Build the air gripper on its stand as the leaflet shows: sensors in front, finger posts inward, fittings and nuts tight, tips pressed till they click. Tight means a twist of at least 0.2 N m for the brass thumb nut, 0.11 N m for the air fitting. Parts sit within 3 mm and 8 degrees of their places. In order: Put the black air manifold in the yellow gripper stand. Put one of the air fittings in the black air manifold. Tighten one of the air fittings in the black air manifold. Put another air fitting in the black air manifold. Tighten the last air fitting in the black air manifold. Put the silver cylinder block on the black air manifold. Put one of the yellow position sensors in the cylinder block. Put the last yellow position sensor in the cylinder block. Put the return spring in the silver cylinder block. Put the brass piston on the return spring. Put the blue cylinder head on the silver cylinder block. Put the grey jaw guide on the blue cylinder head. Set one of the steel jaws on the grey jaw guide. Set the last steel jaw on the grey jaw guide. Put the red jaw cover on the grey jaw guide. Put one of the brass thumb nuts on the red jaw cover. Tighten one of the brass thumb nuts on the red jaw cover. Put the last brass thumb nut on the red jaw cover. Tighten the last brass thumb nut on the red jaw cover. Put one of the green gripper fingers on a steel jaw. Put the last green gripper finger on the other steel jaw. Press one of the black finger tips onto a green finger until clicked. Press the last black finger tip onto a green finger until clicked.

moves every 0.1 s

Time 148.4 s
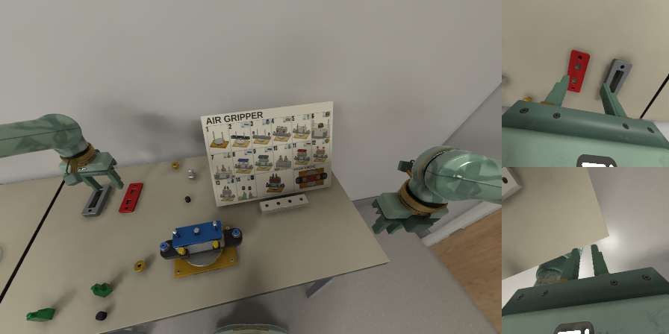C548 R580616302500600501600500500022e634544256 L390627341501600501401501489058e376541276 E500548

hold
L492504500500500500511
L483508501
L467511502
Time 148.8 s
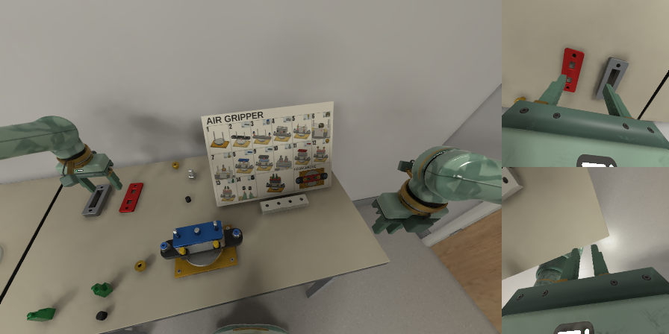C548 R581616302500600501600500500022e634544256 L387629341501600500401501489069e377542276 E500548

L454513503
L454515503
L465516502
L481515502
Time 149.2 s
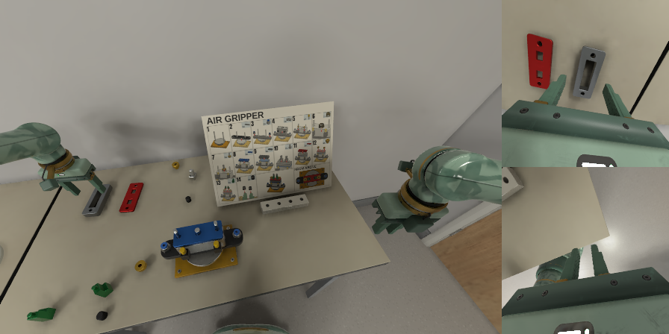C548 R581616302500600501600500500022e634544256 L369636343501600500401501489069e378548278 E500548

L493512501
L499507500
hold
hold
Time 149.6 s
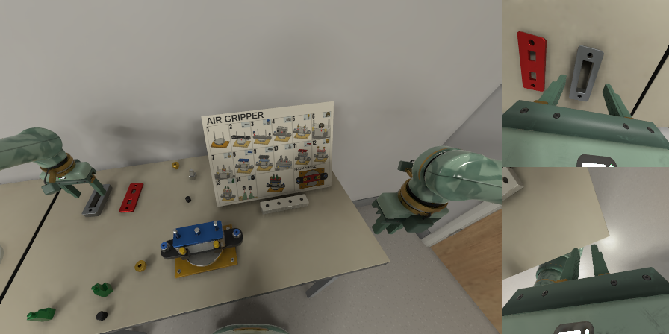C548 R581616302500600501600500500022e634544256 L368638343501600501401501489069e379551279 E500548

hold
L500499500500501500500
hold
L501503500
L501510500
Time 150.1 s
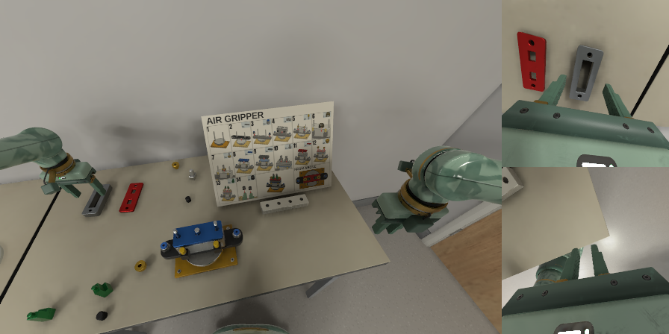C548 R581616302500600501600500500022e634544256 L368639343501600501401501490069e379551279 E500548

L501516500
L501520500
L501517500
L500512500
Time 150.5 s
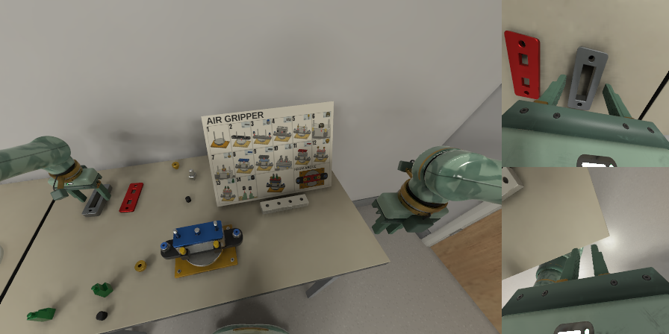C548 R581616302500600501600500500022e634544256 L368646343501600500401501490069e382556281 E500548

L500507500
hold
hold
L500499500500500500460
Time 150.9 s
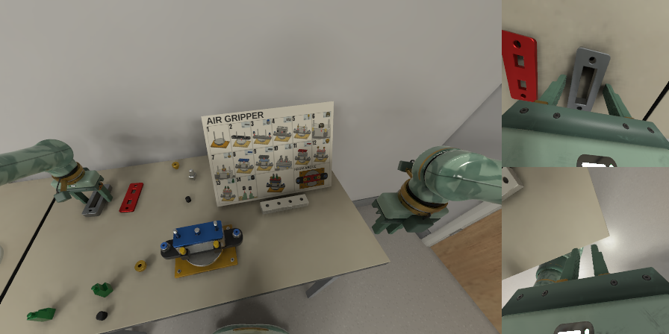C548 R581616302500600501600500500022e634544256 L368648343501600501401501490069e383558281 E500548

L500499500500500500460
L500500499500500500460
L500500499500500500490
L500500499500500500490
L500500499500500500490
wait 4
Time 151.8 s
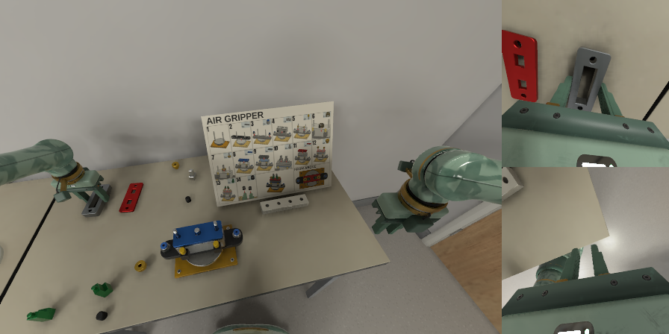C548 R581616302500600501600500500022e634544256 L368648343501600501401501490048e383558281 E500548

L500494500
L501487500e495488498
L507477498500502500500e490478494
L516470494500504500500e485475489
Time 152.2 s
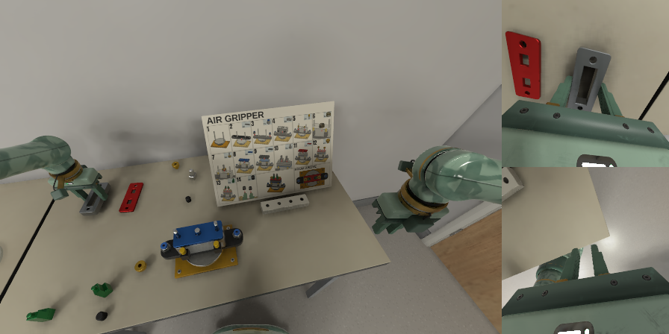C548 R581616302500600501600500500022e635544256 L370644342501600500400501491048e381553280 E500548

L528464489500507500500
L539464485500511499500
L546467483500515499500
L548470482500518499500
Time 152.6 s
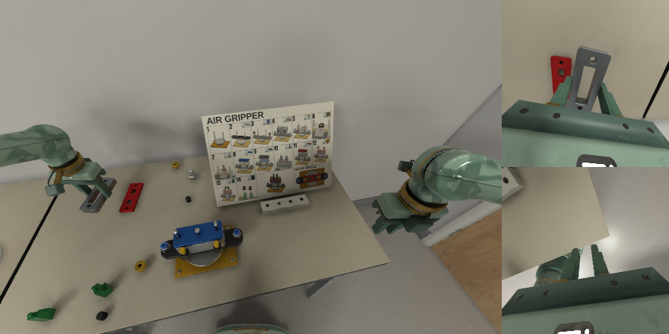C548 R581616302500600501600500500022e634544256 L382632338501600500400501503048e374543272 E500548

L549472482500520500500
L549474481500521500500
L550475481500522499500e500489500
L550475481500522499500e502489503
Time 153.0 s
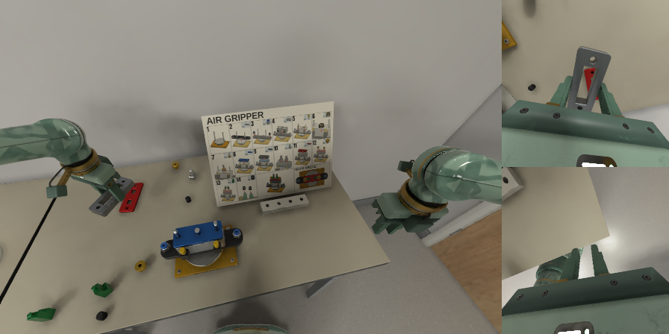C548 R581616302500600501600500500022e634544256 L401622330500600501405500531048e372538269 E500548

L551476480500523500500e504489506
L551477479500524500500e507490510
L550478479499524500500e510489514
L550479479499524500500e511489516
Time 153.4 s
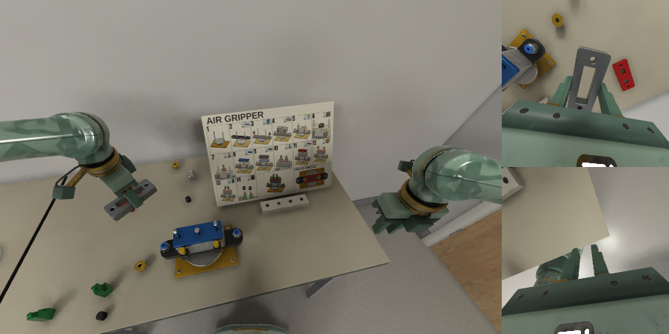C548 R581616302500600501600500500022e634544256 L425612320500600500424500565048e375534273 E500548

L551479480500524499500e516490520
L551481479500524499500e520488523
L551481478500524500500
L551483477500524500500
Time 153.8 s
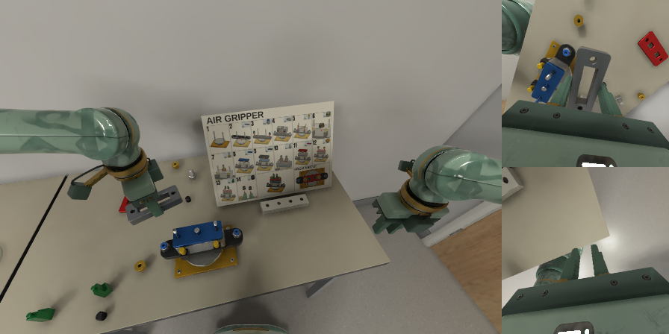C548 R581616302500600501600500500022e634544256 L443605312500600500447501585048e383529282 E500548

L550487477500522499500
L548492478500520499500
L538501483500515500500
L526508488500509500500
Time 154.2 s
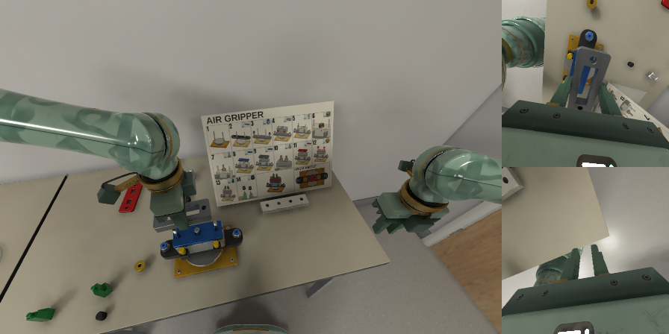C548 R581616302500600501600500500022e634544256 L464602302500600500476500597048e396526293 E500548

L514511493500504499500
L504508497
L500504499
hold
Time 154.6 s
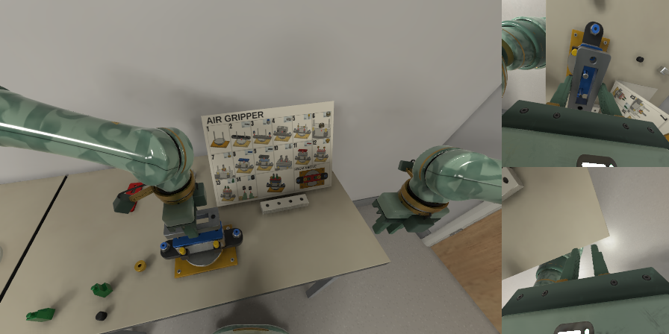C548 R581616302500600501600500500022e634544256 L468606301500600499480501598048e399529296 E500548

hold
hold
L500499500
L500501500500500501500
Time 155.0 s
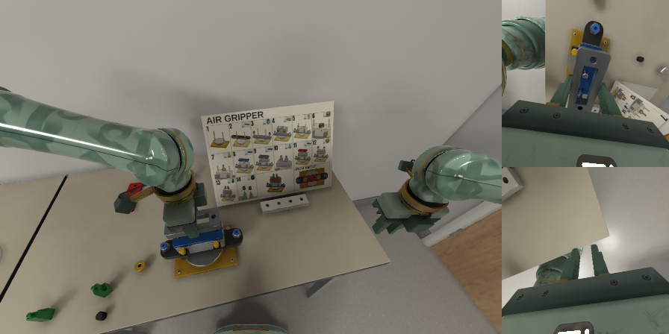C548 R581616302500600501600500500022e634544256 L468607301500600500480501598048e399529296 E500548

L500502499
L500502499
L500502499
L500502500
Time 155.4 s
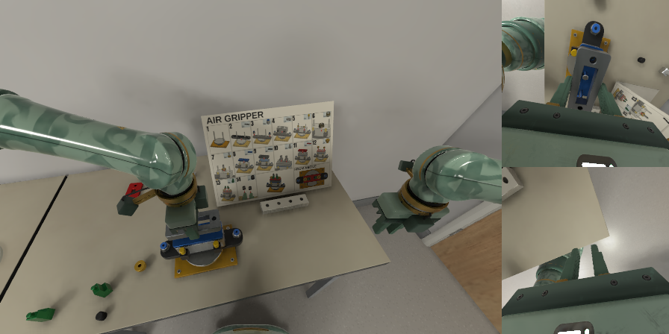C548 R581616302500600501600500500022e634544256 L468609301500600499480500598048e400530297 E500548

L500501500
L500500500
L500499499
hold
hold
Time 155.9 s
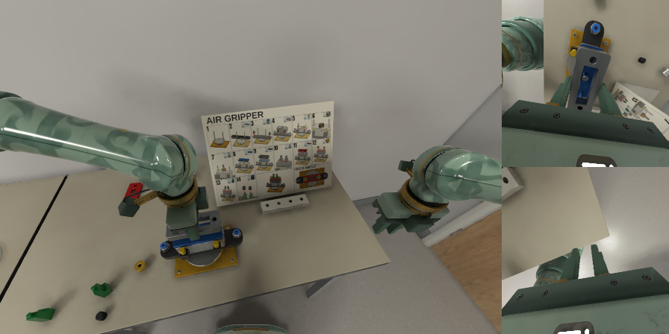C548 R581616302500600501600500500022e634544256 L468610301500600499480500598048e400531297 E500548

L500505500
L500512500
L500515500
L500514500
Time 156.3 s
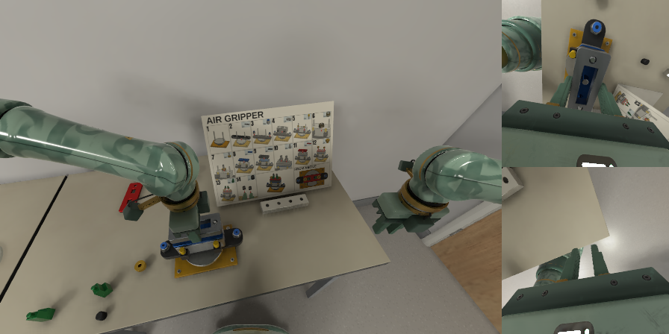C548 R581616302500600501600500500022e634544256 L468615301500600499480501598048e400534297 E500548

L500509500
L500505500
L500502500
hold
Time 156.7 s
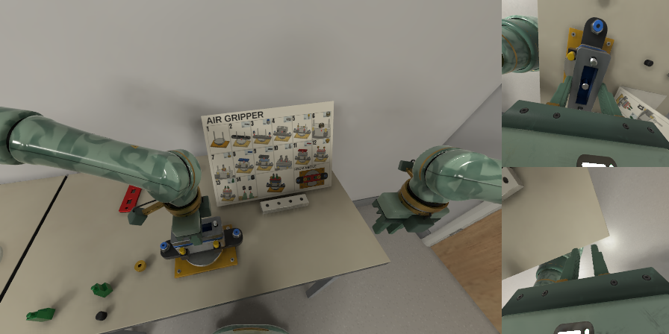C548 R581616302500600501600500500022e634544256 L468618301500600499480501598048e400537298 E500548

hold
L500501500500500501515
L500501500500500501511
hold
hold
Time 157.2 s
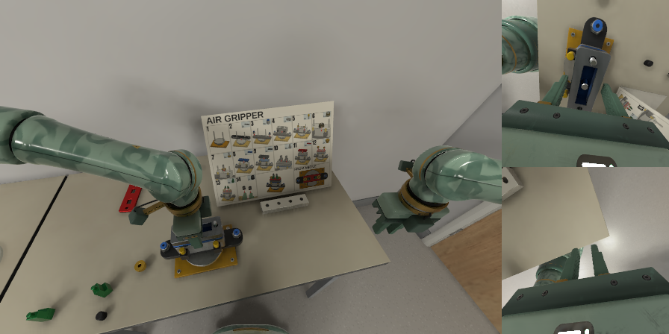C548 R581616302500600501600500500022e634544256 L468618301499600499480501598063e401537298 E500548

L499495499
L500487499500500499500
L500479500
L498473501500501500500
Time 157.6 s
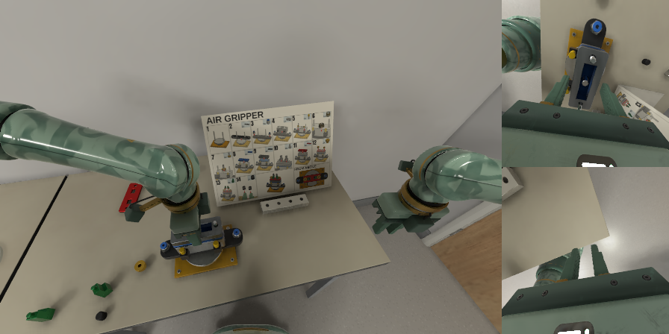C548 R581616302500600501600500500022e634544256 L468614301500600499480501598059e400534297 E500548

L491472510500507500500
L482476524500517500500
L474486539500526500470
L470496552500532500500
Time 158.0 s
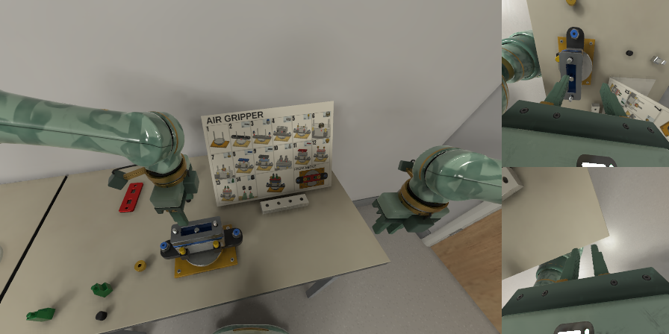C548 R581616302500600501600500500022e634544256 L463604308500600500496500600059e394530293 E500548

L470504559500535500500
L473510560500534500500
L475515560501531500500
L477518560501529500500
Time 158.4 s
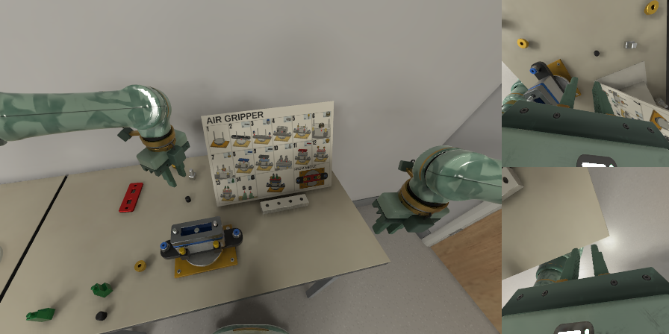C548 R581616302500600501600500500022e634544256 L450608336501600499549501587029e393538293 E500548

L479523559501526500500
L481529556502522501500
L485533547502516501500
L490535535502510500500
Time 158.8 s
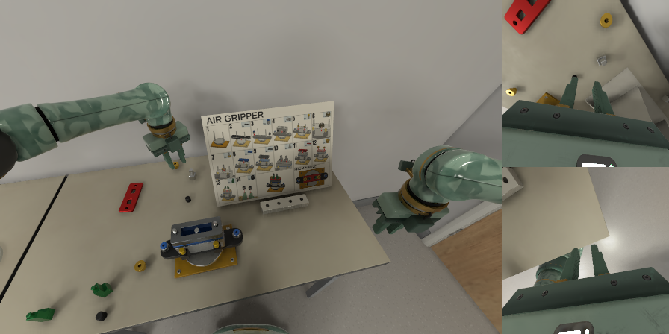C548 R581616302500600501600500500022e634544256 L442619359501600499574500567029e404549299 E500548

L495531521502505500500
L498524510
L500513503
L500505501
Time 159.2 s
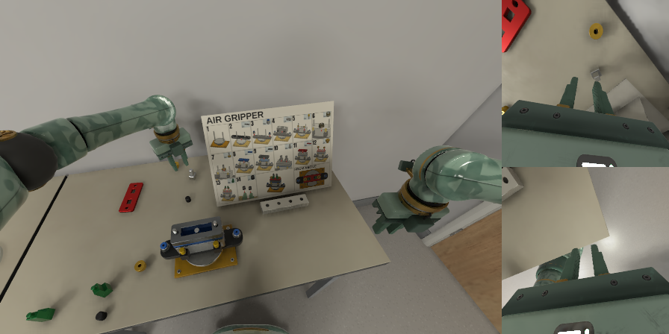C548 R581616302500600501600500500022e634544256 L440629365501600500577499564029e411556301 E500548

hold
hold
hold
hold
L502501501500507500500
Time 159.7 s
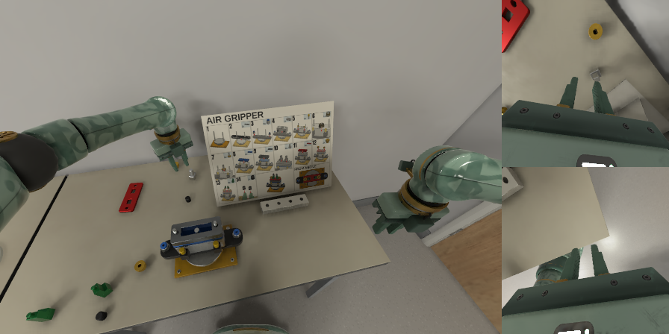C548 R581616302500600501600500500022e634544256 L440629365501600500577499564029e411556301 E500548

L504502503500514500500
L507502504500524500500e511501504
L507502506500533501500
L508502506500535501500
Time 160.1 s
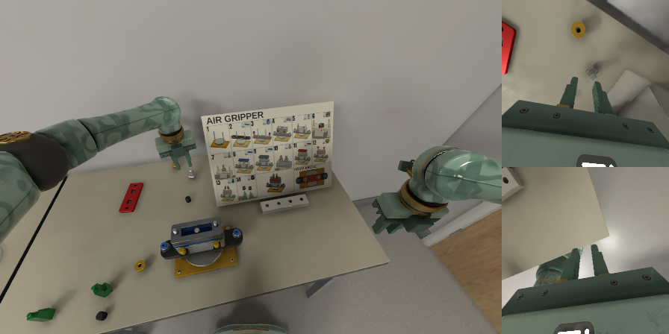C548 R581616302500600501600500500022e634544256 L443630367501600500594499535029e415557302 E500548

L507503505500532500500
L505502504501524500500
L504501502501516500500
L502500501
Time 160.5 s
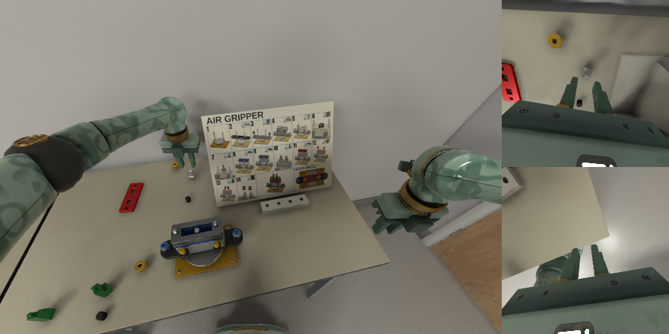C548 R581616302500600501600500500022e634544256 L445632369500600500600500501029e419559303 E500548

L501500500500502500500
L500500500
hold
L500500500500500500500
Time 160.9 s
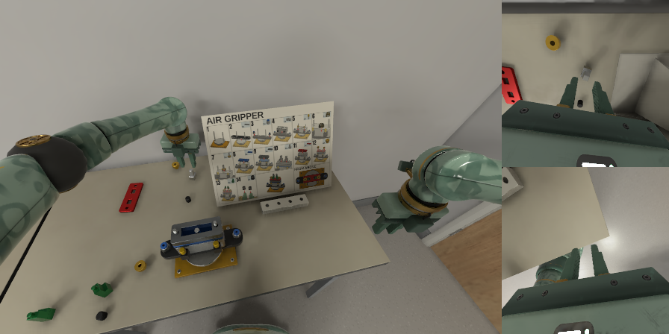C548 R581616302500600501600500500022e634544256 L445632369500600500600500497029e419559303 E500548

L500506500500504500500
L501513500500507500500
L501519500500506500500
L500521500
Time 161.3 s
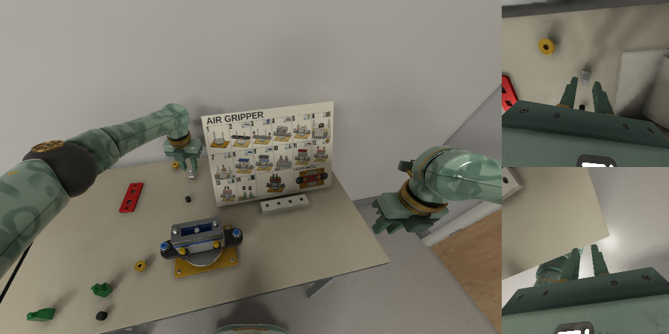C548 R581616302500600501600500500022e634544256 L445638369500600500599500490029e422562303 E500548

L500516500
L500510500
L500504500
hold
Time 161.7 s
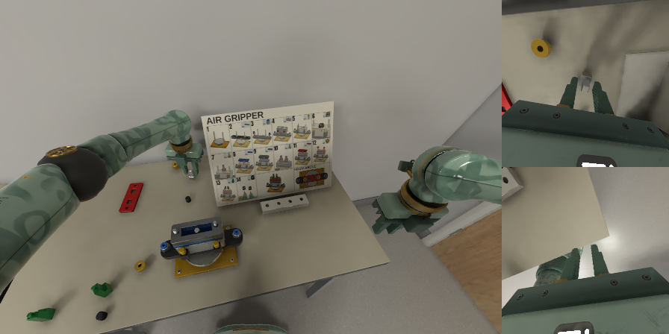C548 R581616302500600501600500500022e634544256 L446642369501600500599500490029e426565303 E500548

hold
hold
L500500500500500500471
hold
hold
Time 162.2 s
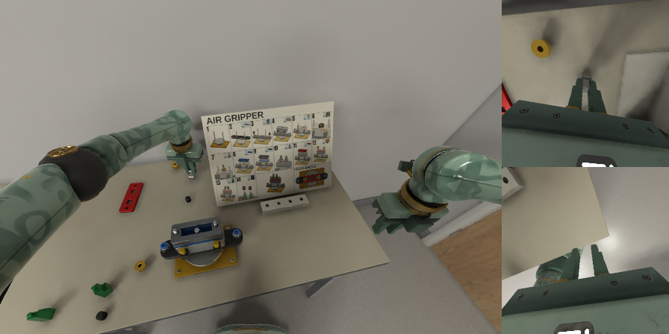C548 R581616302500600501600500500022e634544256 L445642369500600500599500490011e426565303 E500548

hold
hold
hold
L499494499
L499487498
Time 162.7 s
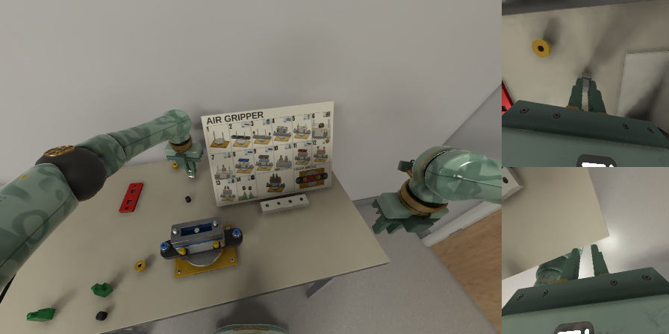C548 R581616302500600501600500500022e634544256 L445641369500600500599500490011e425565303 E500548

L499476490500502500500e473485498
L500468479500504500500e459480494
L500464468499506500500e454478489
L500465461499509500500e456479486
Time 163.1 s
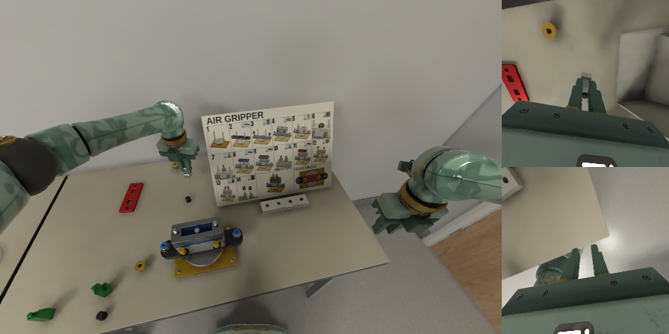C548 R581616302500600501600500500022e634544256 L445630362500600501599500485011e410558300 E500548

L501466458499512500500e461479485
L503467456498514500500
L504468455498517500500
L505469454499519500500
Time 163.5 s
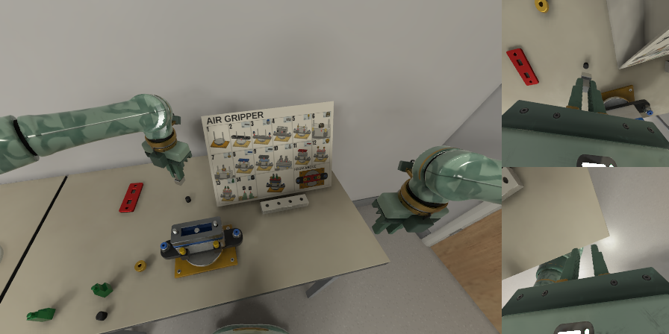C548 R581616302500600501600500500022e634544256 L446614341500600501592501462011e395549293 E500548

L506472454499521500500
L508472454499523500500
L510473453498525500500
L512475453498527500500
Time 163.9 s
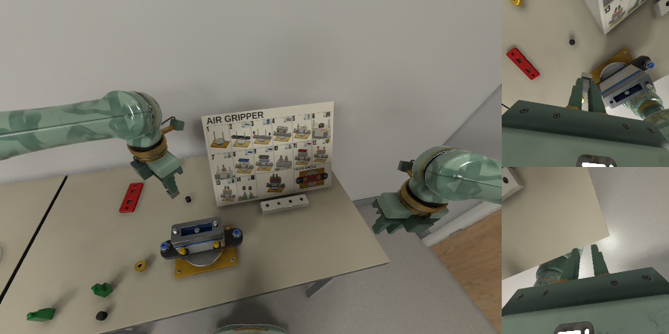C548 R581616302500600501600500500022e634544256 L450603322500600501574501433011e387544287 E500548

L515479453499531500500
L519483454499534500500
L523492460499534500500
L525503467499532500500
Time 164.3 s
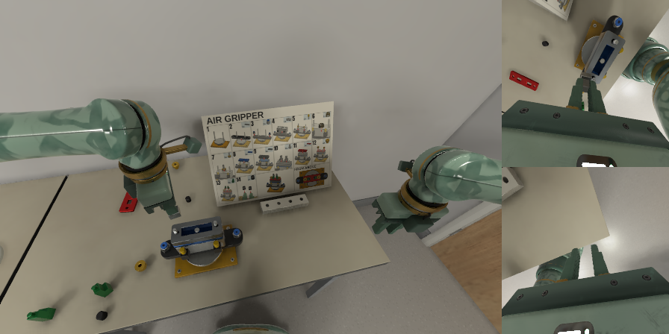C548 R581616302500600501600500500022e634544257 L457598306500600501540501408011e386541287 E500548

L519513480499521500500
L512519491499511500500
L505517497
L501512498
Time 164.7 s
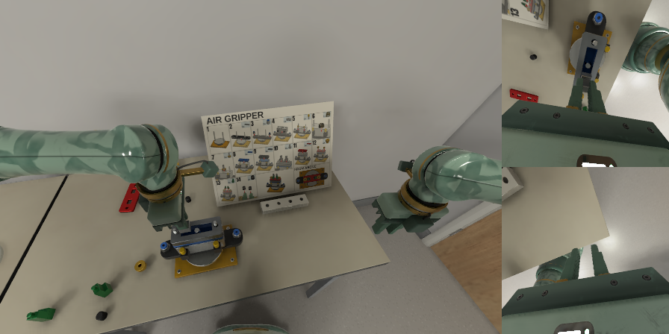C548 R581616302500600501600500500022e634544256 L462605300500600499520499402011e391547291 E500548

L500505499
hold
hold
hold
L500501500
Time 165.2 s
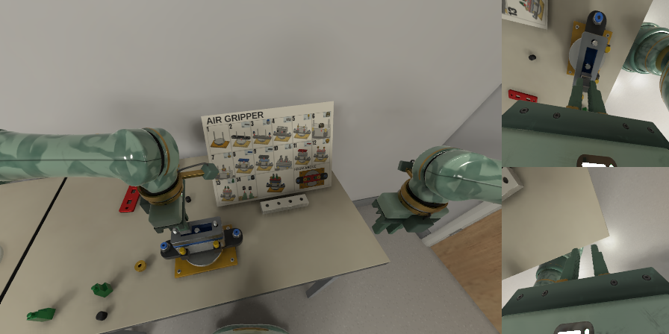C548 R581616302500600501600500500022e634544256 L462606300500600500520500402011e390548290 E500548

L500502500
L500503499
L500504499501500500500
L500505499
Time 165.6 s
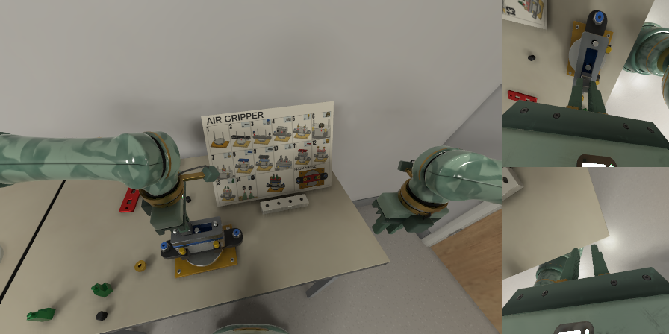C548 R581616302500600501600500500022e634544256 L462608300500600500520500402011e391549290 E500548

L500504500
L500503500
L500502500
hold
